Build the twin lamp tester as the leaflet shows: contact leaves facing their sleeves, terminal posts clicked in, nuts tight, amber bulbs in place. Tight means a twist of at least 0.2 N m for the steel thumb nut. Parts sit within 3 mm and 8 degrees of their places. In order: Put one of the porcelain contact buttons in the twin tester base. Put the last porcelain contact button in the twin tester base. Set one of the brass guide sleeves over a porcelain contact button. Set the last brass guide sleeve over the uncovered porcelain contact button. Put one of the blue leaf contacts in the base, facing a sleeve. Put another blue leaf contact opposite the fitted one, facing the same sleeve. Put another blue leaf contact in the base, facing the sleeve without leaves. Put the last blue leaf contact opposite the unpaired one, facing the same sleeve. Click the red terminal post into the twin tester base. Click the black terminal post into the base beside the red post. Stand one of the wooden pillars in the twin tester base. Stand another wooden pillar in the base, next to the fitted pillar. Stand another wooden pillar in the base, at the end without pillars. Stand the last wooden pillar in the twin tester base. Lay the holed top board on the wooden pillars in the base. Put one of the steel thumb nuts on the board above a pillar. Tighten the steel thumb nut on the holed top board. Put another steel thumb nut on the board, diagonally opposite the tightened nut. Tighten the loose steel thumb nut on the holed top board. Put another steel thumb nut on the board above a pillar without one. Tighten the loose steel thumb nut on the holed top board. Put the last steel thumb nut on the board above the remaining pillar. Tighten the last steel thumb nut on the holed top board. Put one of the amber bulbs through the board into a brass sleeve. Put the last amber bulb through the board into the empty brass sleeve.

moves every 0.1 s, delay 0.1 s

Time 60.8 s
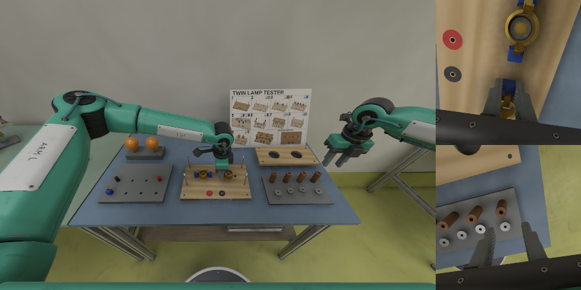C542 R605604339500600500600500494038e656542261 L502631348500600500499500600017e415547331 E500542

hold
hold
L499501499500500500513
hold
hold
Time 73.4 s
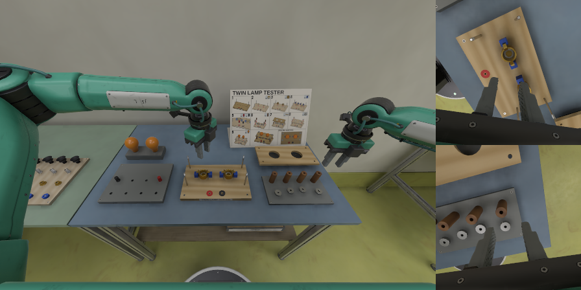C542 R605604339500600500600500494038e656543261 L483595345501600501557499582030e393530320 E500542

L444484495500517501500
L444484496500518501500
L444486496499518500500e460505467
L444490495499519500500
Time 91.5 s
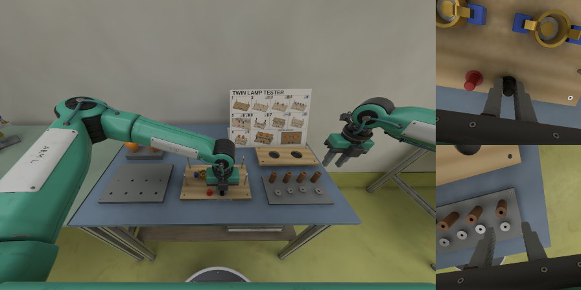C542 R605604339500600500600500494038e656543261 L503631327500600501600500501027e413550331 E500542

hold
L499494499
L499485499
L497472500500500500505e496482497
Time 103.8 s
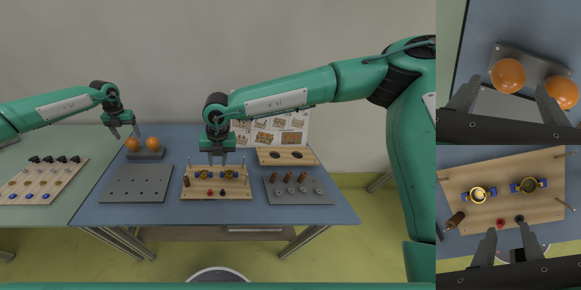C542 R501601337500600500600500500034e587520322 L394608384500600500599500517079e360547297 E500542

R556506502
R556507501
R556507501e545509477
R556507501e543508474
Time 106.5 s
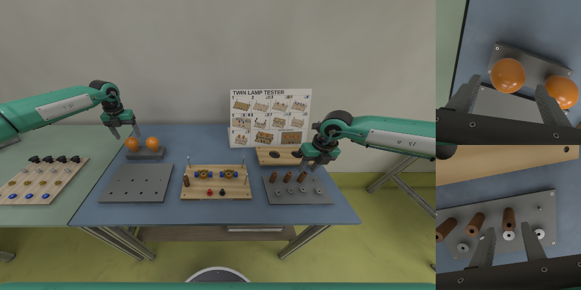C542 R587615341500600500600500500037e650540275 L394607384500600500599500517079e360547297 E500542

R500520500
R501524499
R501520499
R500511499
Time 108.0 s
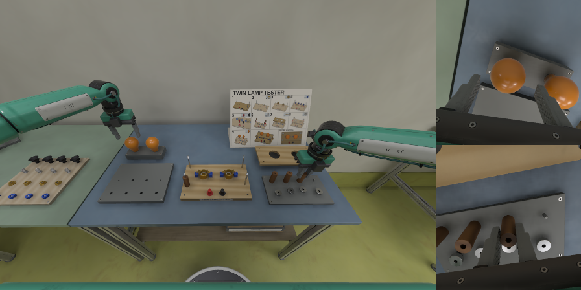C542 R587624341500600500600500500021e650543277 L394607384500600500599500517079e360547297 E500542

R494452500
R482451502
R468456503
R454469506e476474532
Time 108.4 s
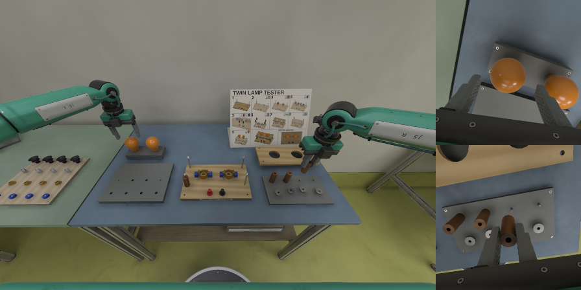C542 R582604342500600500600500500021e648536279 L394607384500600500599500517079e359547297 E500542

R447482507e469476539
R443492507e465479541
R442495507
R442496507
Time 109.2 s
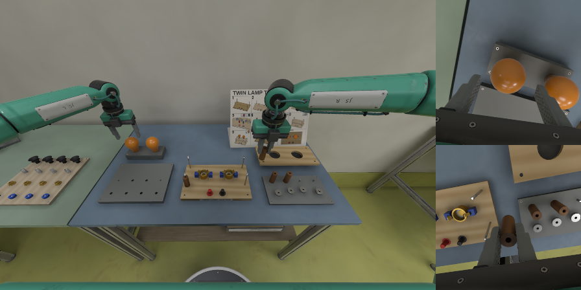C542 R539595348500600500600500500021e620524306 L394607384500600500599500517079e360547297 E500542

R443496506e450495527
R443495507e448497525
R443495507e448499522
R442495507e446499519
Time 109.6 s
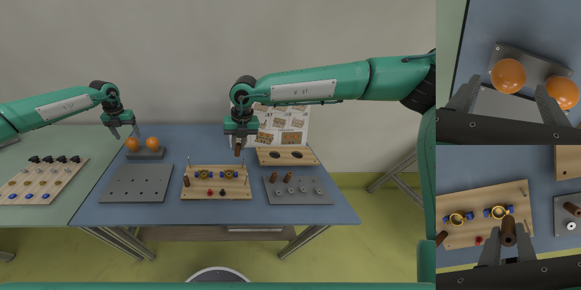C542 R515594351501600500600499500021e600520318 L394607384500600500599500517079e360547297 E500542

R443496507
R443495507
R444495507
R445496507e444506507
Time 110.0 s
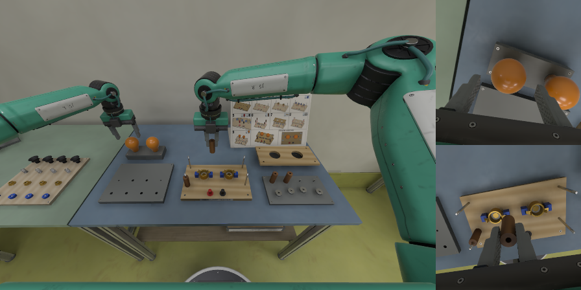C542 R490592355500600500600500500021e577520325 L394607383500600500599500517079e360547297 E500542

R448498507e446507504
R461504505
R479510502
R494509500
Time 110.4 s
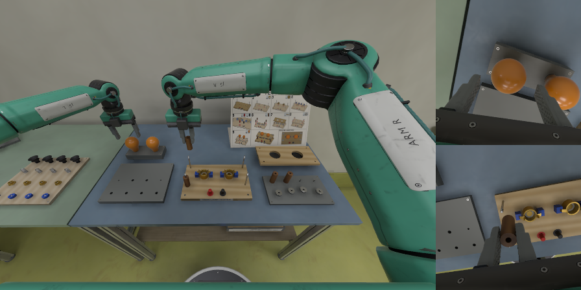C542 R469592358501600500600499500021e557523327 L394607383500600500599500517079e360546297 E500542

R500503500
hold
hold
hold
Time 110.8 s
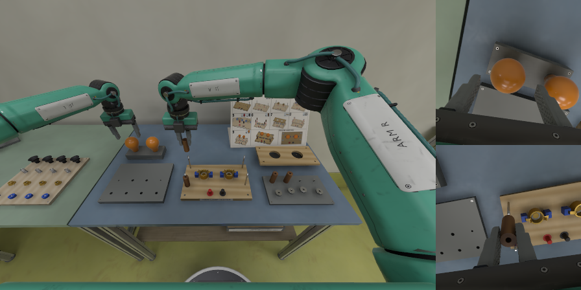C542 R467595358500600500600500500021e554524327 L394607383500600500599500517079e360546297 E500542

hold
R502499499
R503499499
hold
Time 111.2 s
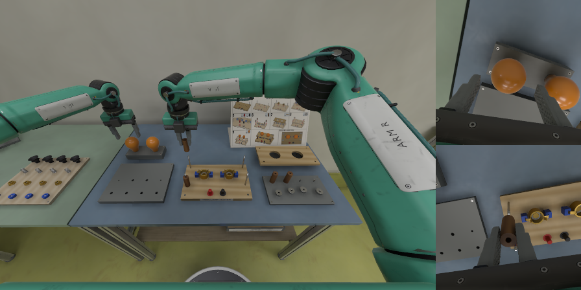C542 R467595358500600500600500500021e555524327 L394607383500600500599500517079e360546297 E500542

hold
hold
R501509499
R501518498
R501519498
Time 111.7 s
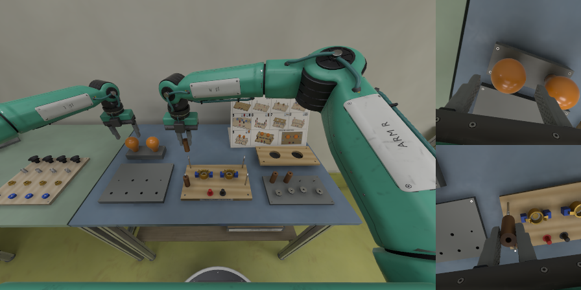C542 R468596358500600500600500500021e555525327 L394607384500600500599500517079e360546297 E500542

R501514499
R501511499
R501511499
R501516499
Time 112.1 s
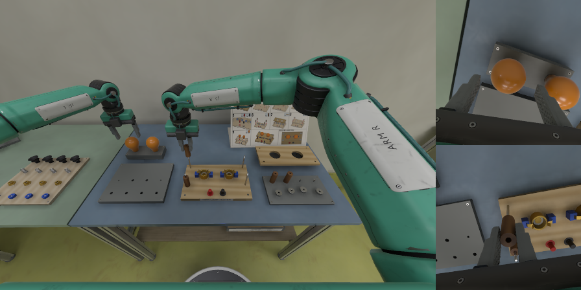C542 R468603358500600500600500500021e554529329 L394607383500600500599500517079e360546297 E500542

R500523499
R501528499e494515504
R501528499e495514503
R501525498
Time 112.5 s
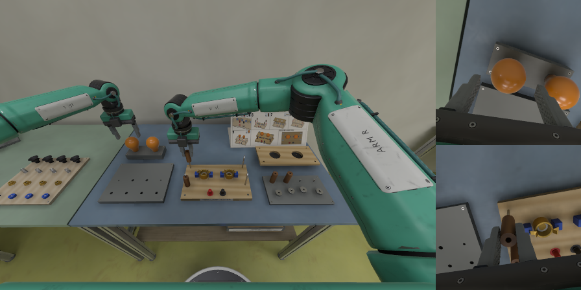C542 R468612358500600500600500500021e553533330 L394607383500600500599500517079e360546297 E500542

R501523498
R501517499
R501512499
R501506499
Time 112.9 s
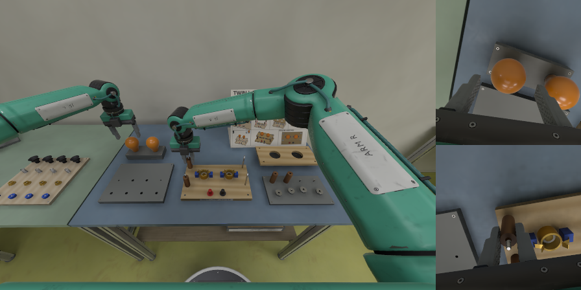C542 R467622358500600500600500500021e552538331 L394607383500600500599500517079e360547297 E500542

hold
hold
hold
R501501499500500500513
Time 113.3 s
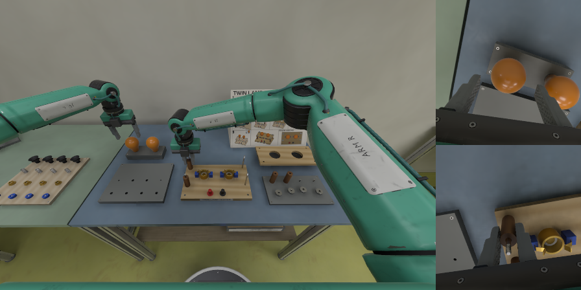C542 R467623358500600500600500500021e552539331 L394607384500600500599500517079e360547297 E500542

hold
hold
hold
R501492499
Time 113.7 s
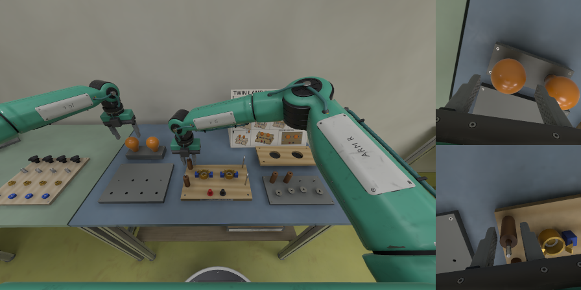C542 R468624358500600500600500500034e552539331 L394607383500600500599500517079e360547297 E500542

R501483499
R501474500
R501468499
R504461499
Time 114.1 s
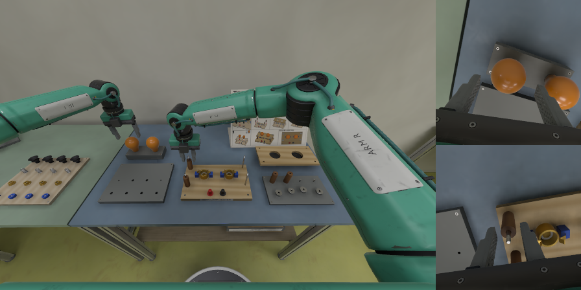C542 R468617358500600500600500500034e553536330 L394607383500600500599500517079e360546297 E500542

R509456498e509476494
R520460496
R536471493
R548485492
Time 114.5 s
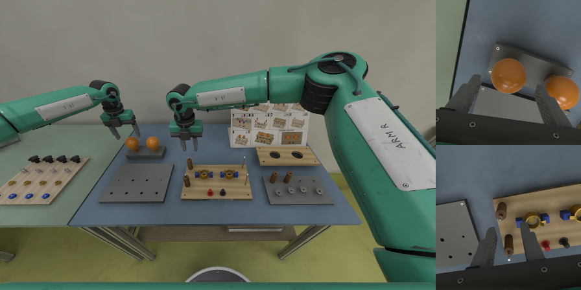C542 R476600357500600501600500500034e563525328 L394607384500600500599500517079e360547297 E500542

R554497491
R555505491e549498493
R555508490e548499491
R554508490e548501489
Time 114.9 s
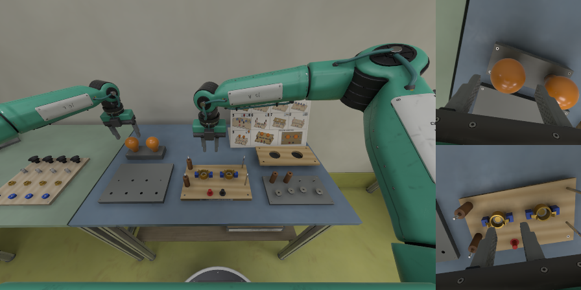C542 R497600353500600500600500500034e584523324 L394607383500600500599500517079e360547297 E500542

R555508490e548504487
R555509490e548505484
R555508491e548506481
R554508490500500500503e545507479
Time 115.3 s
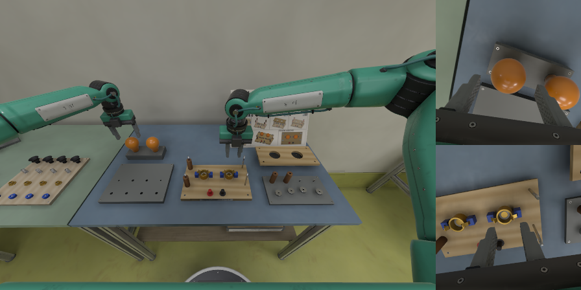C542 R517604350500600500600500500034e599524319 L394608383500600500599500517079e360547297 E500542

R554507490e545508477
R555508490e543509475
R555508491e542510472
R555508491e540512470
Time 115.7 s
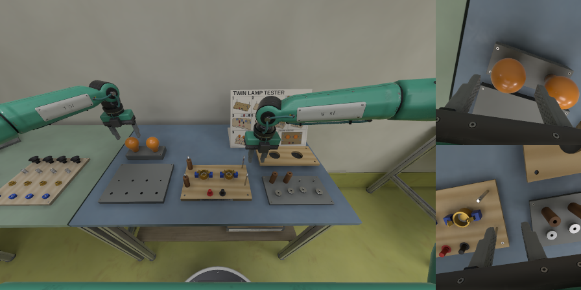C542 R539608346499600501600501500037e619527309 L394607384500600500599500517079e360547297 E500542

R554507491e540512467
R554508490e535512467
R553509490
R544510492
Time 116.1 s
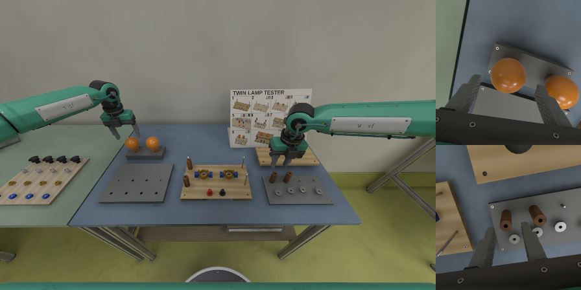C542 R562611343499600500600501500037e636531295 L394607384500600500599500517079e360547297 E500542

R529512495
R515510497
R505505499
hold
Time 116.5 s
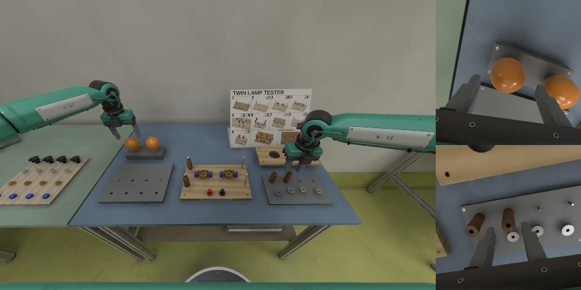C542 R572615341499600500600501500037e644537286 L394607384500600500599500517079e360547297 E500542

hold
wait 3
R499499499
hold
hold
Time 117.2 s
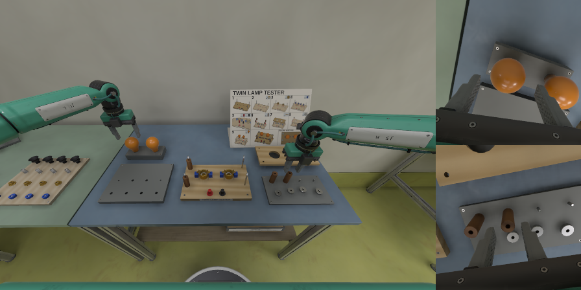C542 R572616341500600500600500500037e644537286 L394607384500600500599500517079e360547297 E500542

hold
R499510498
R499520498
R500524499
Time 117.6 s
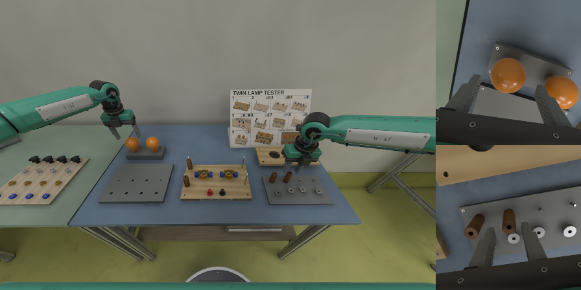C542 R572620341500600500600500500037e644538287 L394607384500600500599500517079e360547297 E500542

R501520499
R500512499e497501505
hold
hold
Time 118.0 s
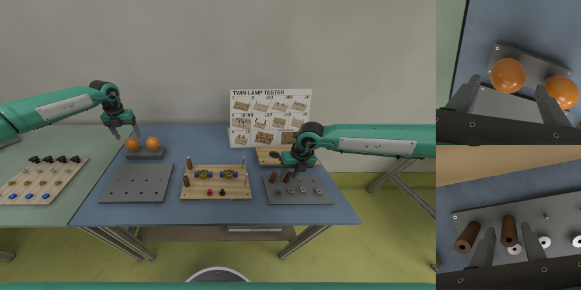C542 R572625341500600500600500500037e643540288 L394607384500600500599500517079e360547297 E500542

R501499498500500500476
hold
hold
hold
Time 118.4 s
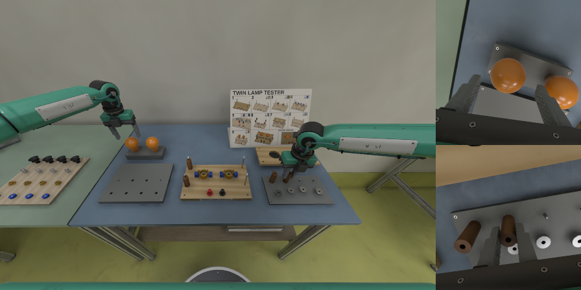C542 R572625341500600500600500500021e643539288 L394607384500600500599500517079e360547297 E500542

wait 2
R500489500
R499478500
R495465499
R489458498
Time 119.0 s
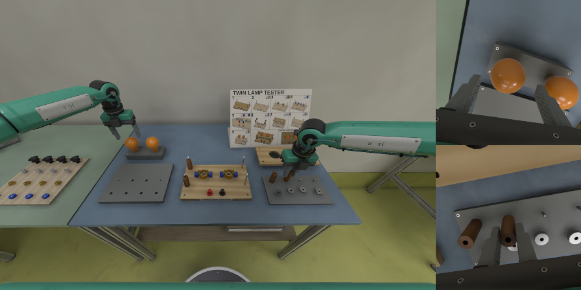C542 R572621341499600500600501500021e643538287 L394607384500600500599500517079e360547297 E500542

R477459496e487478509
R464465494
R455472494
R451478494
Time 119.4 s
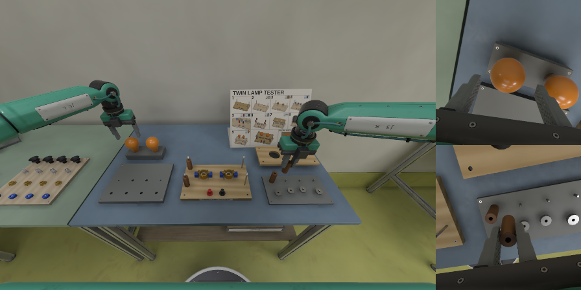C542 R560604340500600501600500500021e636528293 L394607384500600500599500517079e360547297 E500542

R450481493e465481529
R450481492e463480527
R450481493e462481525
R453484493e463485523
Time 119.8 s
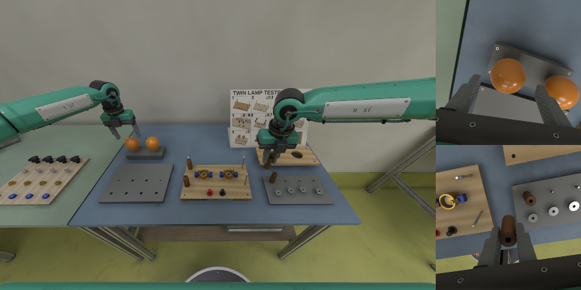C542 R542597337500600500600500500021e626522301 L394607384500600500599500517079e360547297 E500542

R466495495
R482505497
R494507498
hold
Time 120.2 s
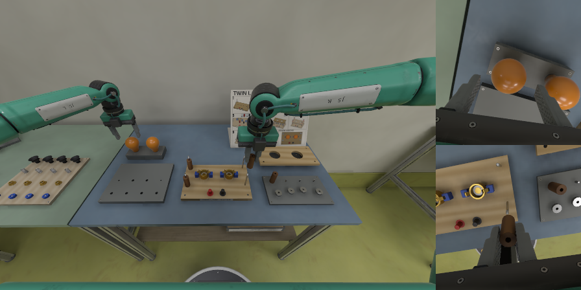C542 R528594336500600500600500500021e614518308 L394608384500600500599500517079e360547297 E500542

R501500499
hold
hold
hold
R502500499
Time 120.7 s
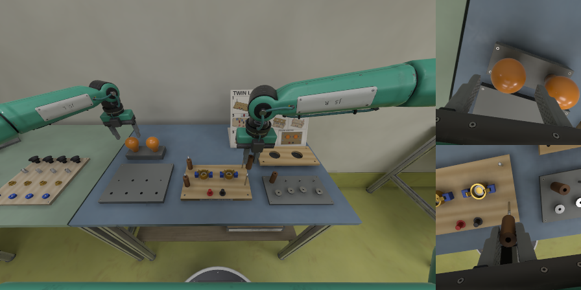C542 R527595336500600500600500500021e614518309 L394607384500600500599500517079e360547297 E500542

hold
hold
R501499499
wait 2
R501509499
R501518499
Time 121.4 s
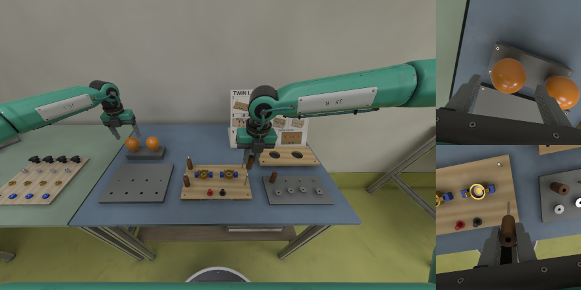C542 R527596336500600500600500500021e614519309 L394607384500600500599500517079e360547297 E500542

R501519499
R501514499
R501511498
R501511498e498503503
